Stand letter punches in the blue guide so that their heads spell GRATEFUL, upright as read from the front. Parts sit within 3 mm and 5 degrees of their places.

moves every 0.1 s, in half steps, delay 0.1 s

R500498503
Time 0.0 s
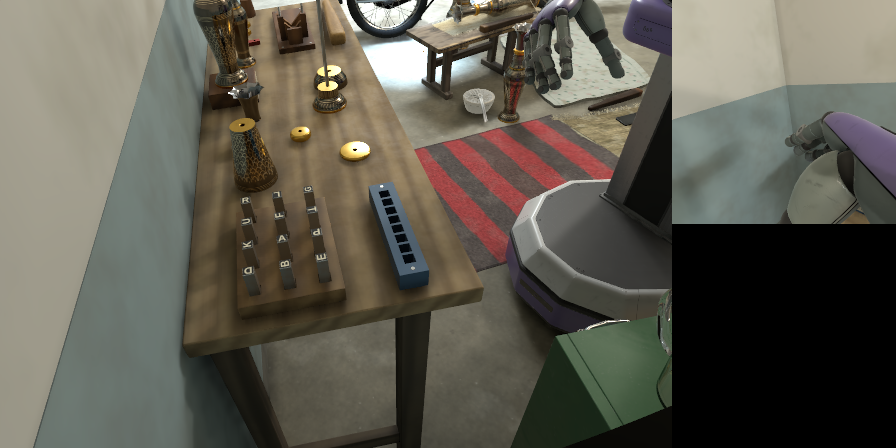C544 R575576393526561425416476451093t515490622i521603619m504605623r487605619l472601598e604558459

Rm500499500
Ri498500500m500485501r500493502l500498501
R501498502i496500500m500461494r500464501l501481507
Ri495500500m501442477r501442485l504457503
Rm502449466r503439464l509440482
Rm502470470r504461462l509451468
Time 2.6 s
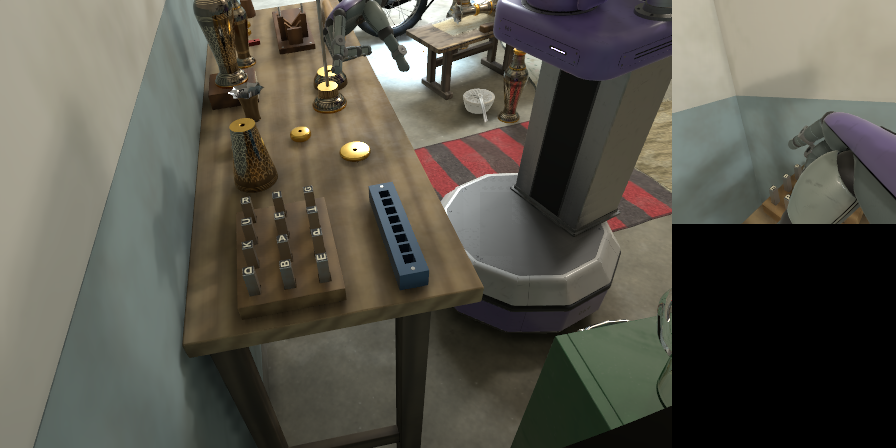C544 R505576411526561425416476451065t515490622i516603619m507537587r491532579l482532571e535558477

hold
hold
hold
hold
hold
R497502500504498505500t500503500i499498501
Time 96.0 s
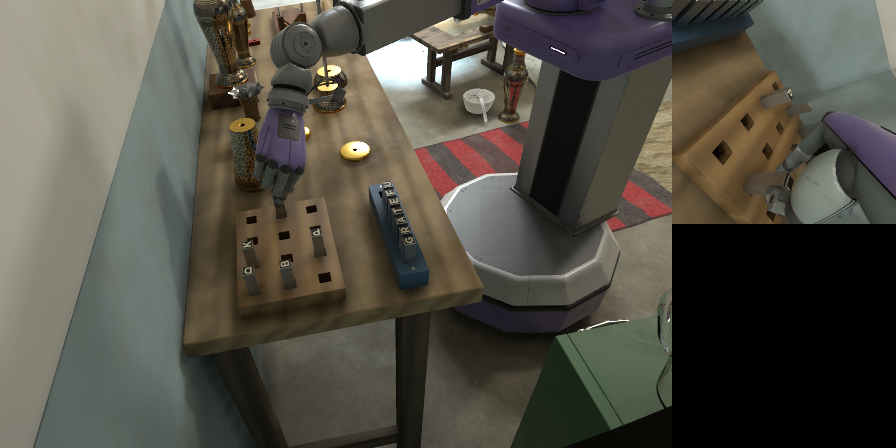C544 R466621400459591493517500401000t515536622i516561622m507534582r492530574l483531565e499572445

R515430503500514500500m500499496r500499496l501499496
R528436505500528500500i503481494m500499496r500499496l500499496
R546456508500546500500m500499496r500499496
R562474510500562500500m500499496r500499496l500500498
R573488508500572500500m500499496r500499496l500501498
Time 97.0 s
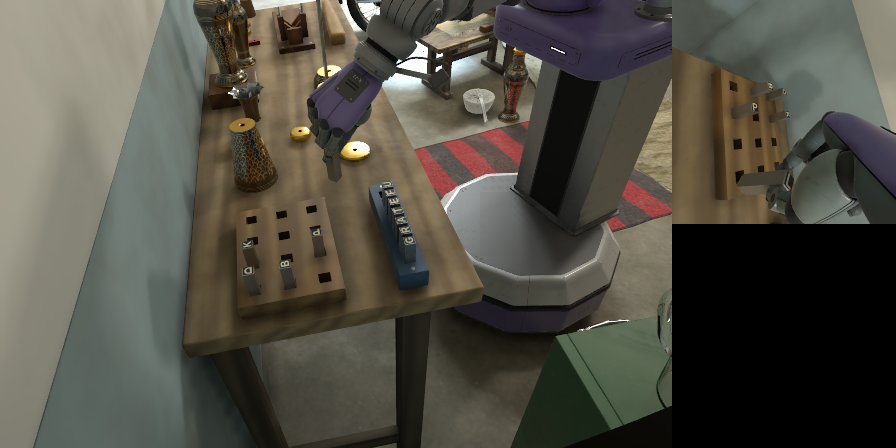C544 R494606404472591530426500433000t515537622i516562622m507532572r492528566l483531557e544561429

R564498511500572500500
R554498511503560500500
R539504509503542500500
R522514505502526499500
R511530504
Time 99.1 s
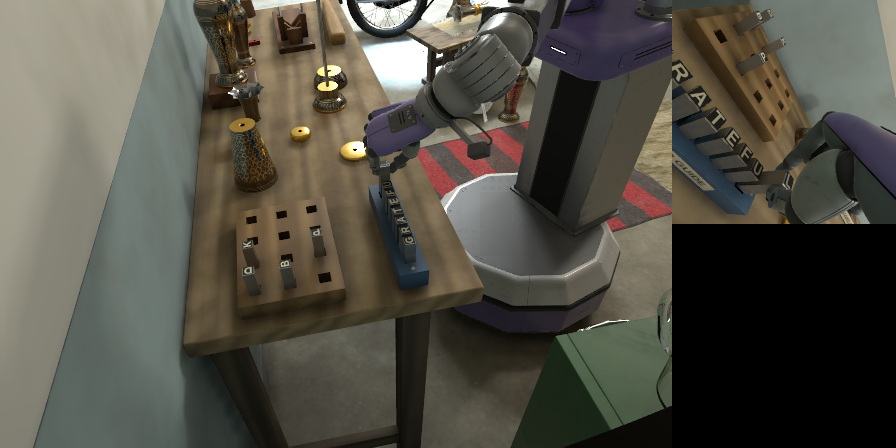C544 R511619406492591542401497487000t515537622i516563622m507533570r492529565l484531557e554572414

R500508503
R500508503
R500508503t504519492r499500498
R501508502
R500508500
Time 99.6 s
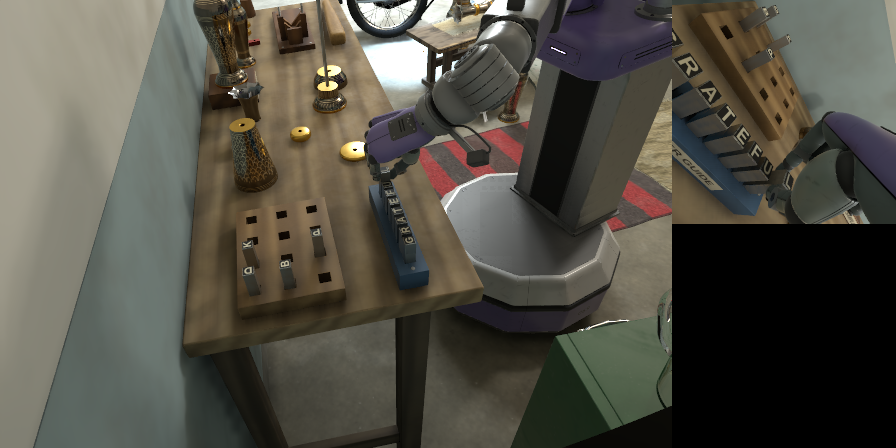C544 R511622406492591542401497487000t516537622i516563622m507533570r492529565l483531556e554575414

R500508500
R500508503
R500506503
hold
hold
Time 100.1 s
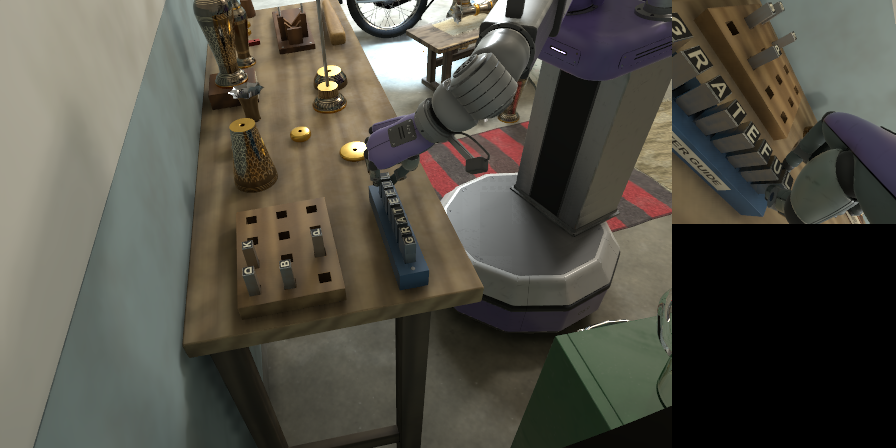C544 R511624406492590542401498487000t516537622i516563622m507533570r492528565l483531556e554577414

hold
R501498502t501510496i501490497r500500499
R501500502t499500500i499500500r500500501l501500500
R500498503t500499500i500501500r499500500l499500500
R498496501r500500499l499500500
R498496501t501499500i501500500r500500499l500500501
R497494503l501500500
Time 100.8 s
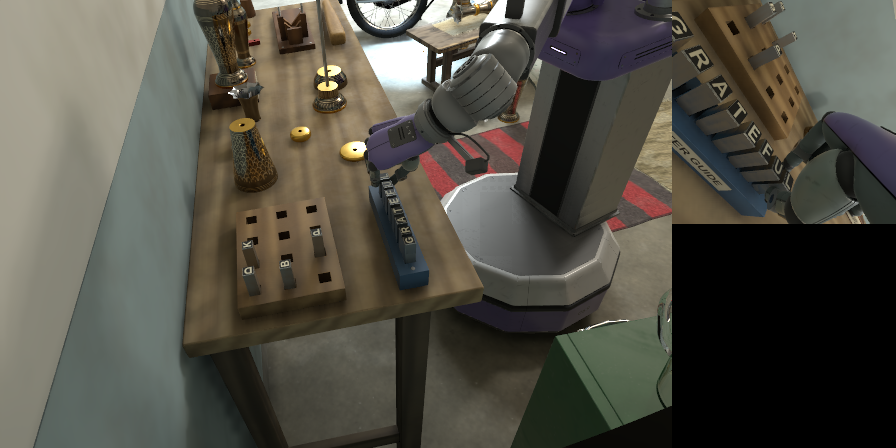C544 R510624406492591542401497487000t516535622i516565623m507533570r492528565l482531556e554577414

R497488503t500495500i500505500m500500501r500500501l501500501
R498478501t499487499i499510500m500501508r500501505l500500506
R501462502t499483499i499514500m500502511r500501505l500499507
R504448505t499485500i499515500m500501506l500501509
R511438516t499487500i499514499m500501503r499502506l500501504
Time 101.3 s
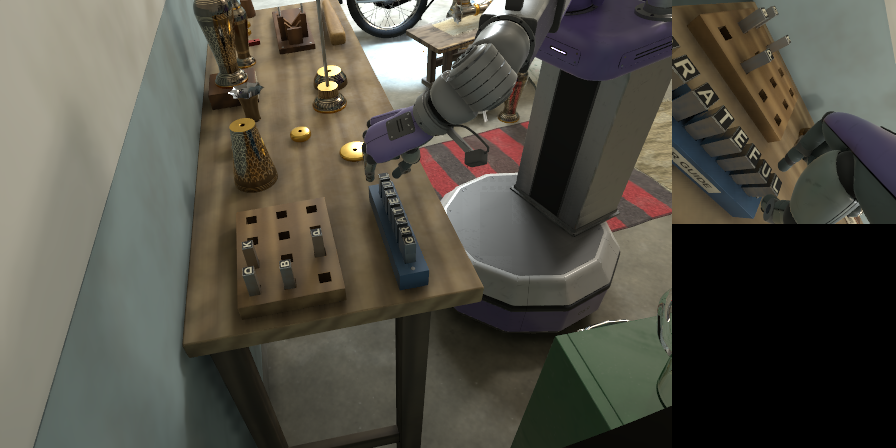C544 R510618406492591542401497487019t515522622i516576623m507534579r492529570l483530562e553570414

R523436530t500489500i500512499m500501503l500501503
R539434546t500489500i500511498m499502507r499502504l500501502
R548436556i500507499m499502507r500501503l500501502
R549446558i500502499l500501502
R544458552i500499500r500500502l500501505
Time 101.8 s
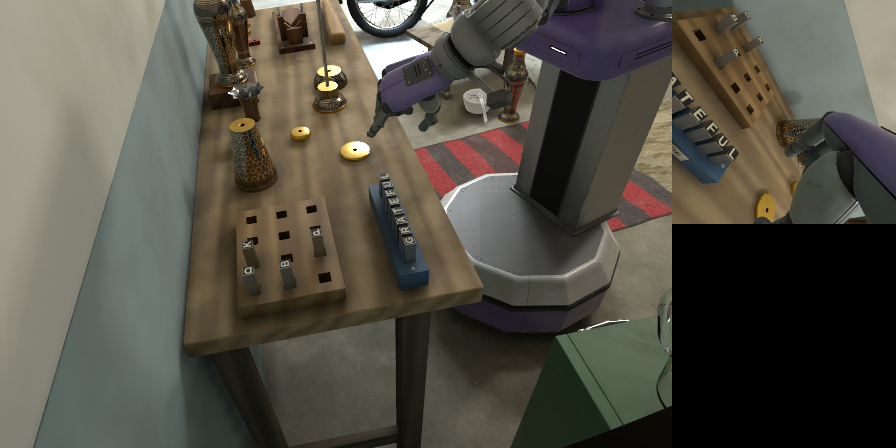C544 R519601416492591541401497487044t515506622i515593621m506536586r491531576l482532566e563557426

R531476536i500498500l500500504
R518490521i500498501
R506498510
R501498504
Ri500499500
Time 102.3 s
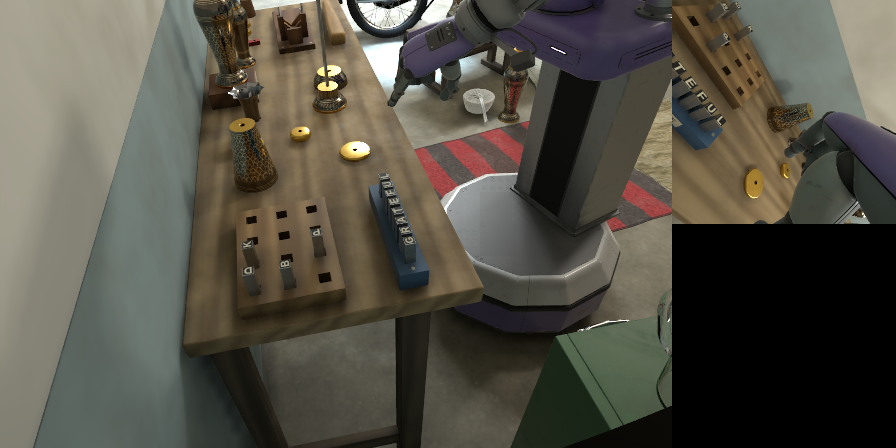C544 R525597423492591542401497487044t515505622i515591622m506536587r491532578l482532570e568554432

hold
hold
hold
hold
hold
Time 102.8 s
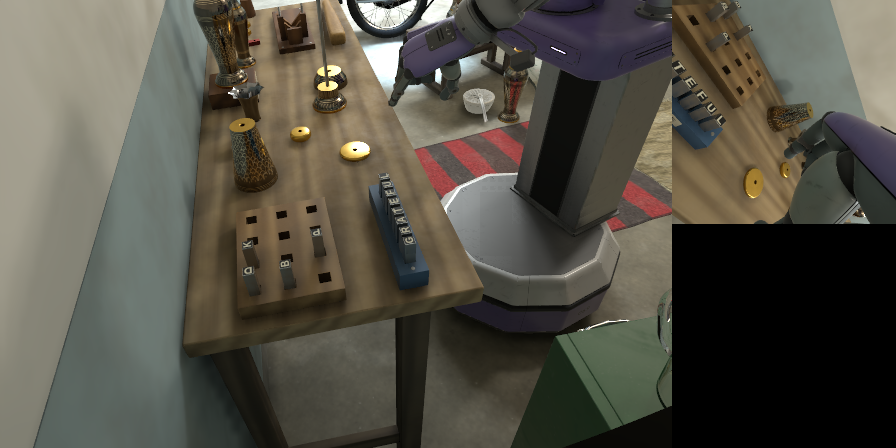C544 R525597423492591542401497487043t515505622i515590622m506536587r491532578l482532570e568554431

hold
hold
hold
hold
hold
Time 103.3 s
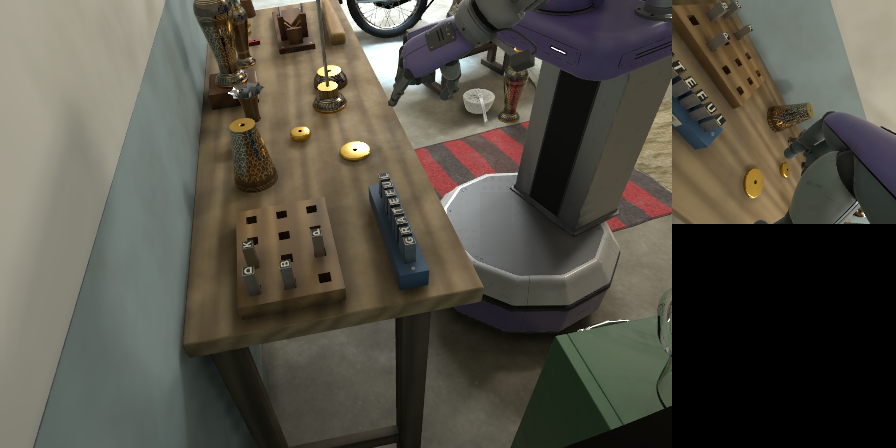C544 R525597423492591542401497487043t515505622i515590622m506536587r491532578l482532570e568554431

done
